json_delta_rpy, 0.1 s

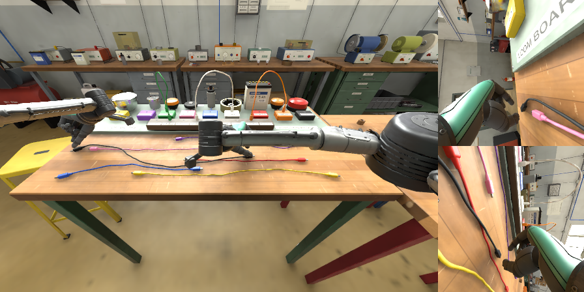R 556 -95 899, 13 -70 -71, 99 12 6, 10, tips 15 29 125, 15 65 126, 6 43 74, -10 40 66, -21 39 59. L 600 516 898, -43 56 -70, -76 -65 -6, 10, tips 15 -29 124, 15 -64 126, 7 -43 74, -10 -40 66, -22 -39 60. Base. Head 0 27. Camera 190 0 1219, 77 0 -64, 0 -100 0

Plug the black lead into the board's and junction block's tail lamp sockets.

{"right": {"position": {"x": 1.0, "y": 1.0, "z": -5.0}}, "left": {"position": {"x": 0.1, "y": 0.0, "z": -5.0}, "rotation": {"roll": 0.0, "pitch": 0.0, "yaw": -0.5}}}
